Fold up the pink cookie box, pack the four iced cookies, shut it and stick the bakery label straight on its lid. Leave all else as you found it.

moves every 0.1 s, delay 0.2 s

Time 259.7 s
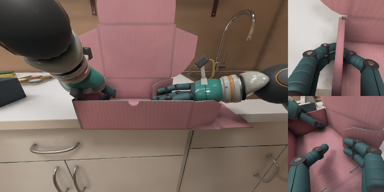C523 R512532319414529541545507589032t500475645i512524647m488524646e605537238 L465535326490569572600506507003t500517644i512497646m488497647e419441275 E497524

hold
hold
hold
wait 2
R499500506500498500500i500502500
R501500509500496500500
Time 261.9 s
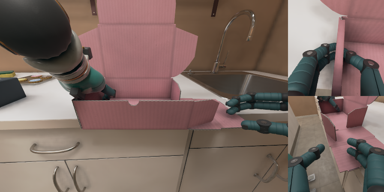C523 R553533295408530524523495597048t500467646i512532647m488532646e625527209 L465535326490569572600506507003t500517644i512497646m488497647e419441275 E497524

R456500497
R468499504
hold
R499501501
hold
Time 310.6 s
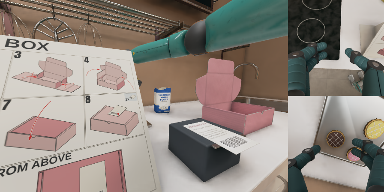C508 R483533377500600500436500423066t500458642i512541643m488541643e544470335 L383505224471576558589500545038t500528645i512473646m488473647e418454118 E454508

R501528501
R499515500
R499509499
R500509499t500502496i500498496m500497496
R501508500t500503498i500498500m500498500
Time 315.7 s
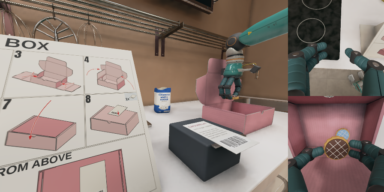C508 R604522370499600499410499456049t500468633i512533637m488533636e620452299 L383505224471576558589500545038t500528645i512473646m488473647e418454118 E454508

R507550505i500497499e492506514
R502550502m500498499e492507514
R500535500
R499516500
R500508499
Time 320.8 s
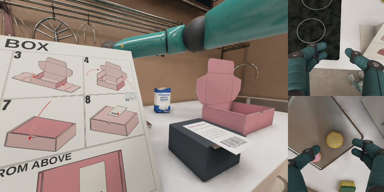C508 R471533352500600500474500403066t500458642i512541643m488541642e542468334 L383505224471576558589500545038t500528645i512473646m488473647e418454118 E454508

R498528503
R499526502499500500500
R500515501
R500510500
R500509500t500502497i500498497m500497497
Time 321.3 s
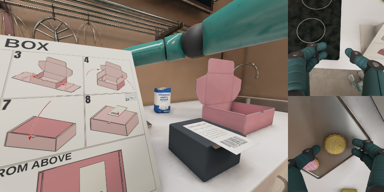C508 R471543353500600498474498403066t500458642i512541643m488541642e542473334 L383505224471576558589500545038t500528645i512473646m488473647e418454118 E454508

R500508500t500503500i500498500m500498500
R500507500t500506500i500496500m500496500
R500507499t500508500i500495500m500495500
R500510499t500508499i500494499m500495499
R500511499
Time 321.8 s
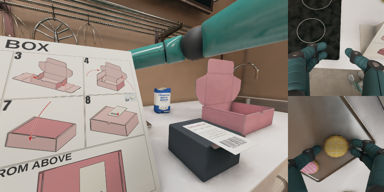C508 R470545354500600500474500403061t500460640i512538642m488537642e541474335 L383506224471576558589500545038t500528645i512473646m488473647e418454118 E454508

R500512498t500506499m500498499
R501512498
Rt500505499
R501509499i500498499m500499499
R501505499
R501498499
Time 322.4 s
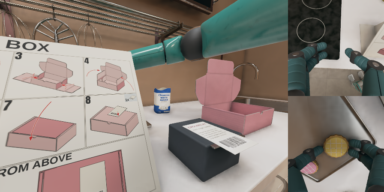C508 R470545353500600500474500403052t500465638i512534640m488533640e541475335 L383506224471576558589500545038t500528645i512473646m488473647e417454118 E454508

R501488499t500503499i500498499m500499499
R500471500
R500460500e503478499
R500473500t500502498i500497498m500498498
R501491500
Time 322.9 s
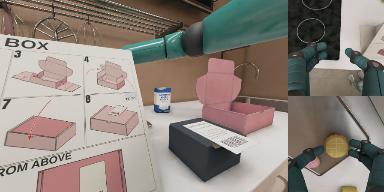C508 R470534353499600499474499403049t500467637i512534639m488533638e542469334 L383505224471576558589500545038t500528645i512473646m488473647e418454118 E454508

hold
Rt500503499
R502499499i500498499m500498499
R511485499500502500500t500503498i500498498
R523471498500506500500i500497498m500498498
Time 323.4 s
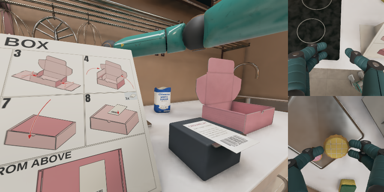C508 R471531353500600499474499403049t500467636i512533637m488532637e542467334 L383505224471576558589500545038t500528645i512473646m488473647e418454118 E454508

R539474496500511500500t500503498
R551488495500515499500
R556496495500517499500
R556496495501517499500i500497499m500498499
R556495494501517499500t500504498i500497498
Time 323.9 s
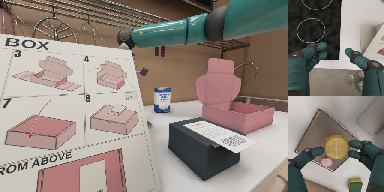C508 R489522351500600499457499409049t500467634i512533636m488532635e558461335 L383505224471576558589500545038t500528645i512473646m488473647e418454118 E454508

R555496493500515500500
R556497492499510500500
R556497491500505499500i500496498m500497498
R556497490
R556497489
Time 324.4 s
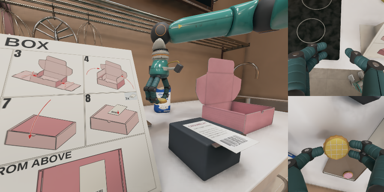C508 R522520346500600500436500423048t500467633i512533635m488532635e593456324 L383505224471576558589500545038t500528645i512473646m488473647e418454118 E454508

R556497489
R556497489
R556498492499501499500e536495459
R556499497499503499500t500505498m500498499e532498460
R555500505499508499500e525499464
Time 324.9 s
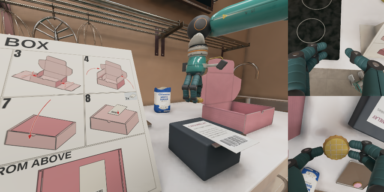C508 R552519341500600500435500424048t500467633i512533634m488532634e616451304 L383505224471576558589500545038t500528645i512473646m488473647e418454118 E454508

R555500511500514499500e518498469
R555501516500517499500e513498475
R554501518500517500500e510498480
R554504518500518500500e507498485
R551509517500518499500e504499490
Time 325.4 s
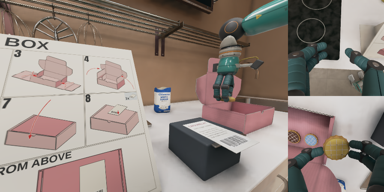C508 R581519347499600500419499441048t500467632i512533634m488532634e626451288 L383505224471576558589500545038t500528645i512473646m488473647e418454118 E454508

R538524513500512499500e501501498
R523541508500505499500e499503505
R511551504
R504552501
R500536500501500500500
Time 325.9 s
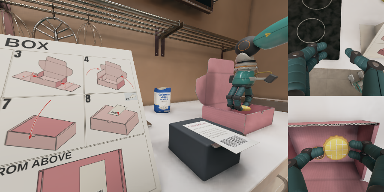C508 R599535353500600499410500457048t500468632i512533634m488532634e626452289 L383505224471576558589500545038t500528645i512473646m488473647e418454118 E454508

R499517500
R499508499
R500506499t500503499
R500502500t500501500i500499500m500499500
R500498501t500499501i500501501m500501501
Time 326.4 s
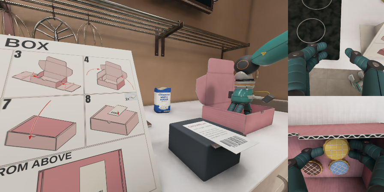C508 R599546352500600500409500457048t500467632i512533634m488532634e624452293 L383505224471576558589500545038t500528645i512473646m488473647e418454118 E454508

R500495500t500499502i500502503m500502503
R500495500t500497505i500503505m500504505
Rt500496506i500504506m500504506
Ri500502503
Rt500498502i500502501m500502502
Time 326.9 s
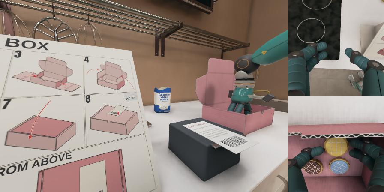C508 R599545353500600500410500457058t500463638i512538640m488537640e624452292 L383505224471576558589500545038t500528645i512473646m488473647e418454118 E454508

Rt500499500
R500498500m500501500
R500490500t500498500m500501500e503502495
R500479500t500497502i500502502m500503502e505501491
R500464500t500497502e506498487
R497452498t500498502e505496486
